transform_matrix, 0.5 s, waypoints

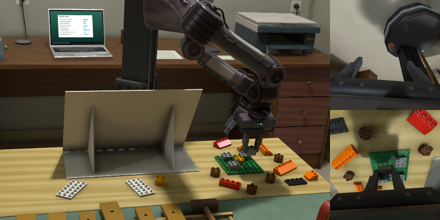R 393 -219 818, -10 14 -98, -81 -59 0, 30. L 185 349 643, -46 -19 -87, 21 -97 10, 110. Base. Camera 642 -1711 1472, -33 88 -34, 93 37 6
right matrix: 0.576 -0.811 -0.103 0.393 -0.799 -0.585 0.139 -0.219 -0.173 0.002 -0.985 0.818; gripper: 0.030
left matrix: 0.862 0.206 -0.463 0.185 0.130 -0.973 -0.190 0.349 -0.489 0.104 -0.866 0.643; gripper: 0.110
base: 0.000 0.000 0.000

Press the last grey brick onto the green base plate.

right matrix: 0.577 -0.811 -0.100 0.404 -0.799 -0.585 0.140 -0.208 -0.172 -0.001 -0.985 0.796; gripper: 0.000
left matrix: 0.862 0.206 -0.462 0.184 0.130 -0.973 -0.191 0.350 -0.489 0.105 -0.866 0.643
base: 0.000 0.000 -0.001
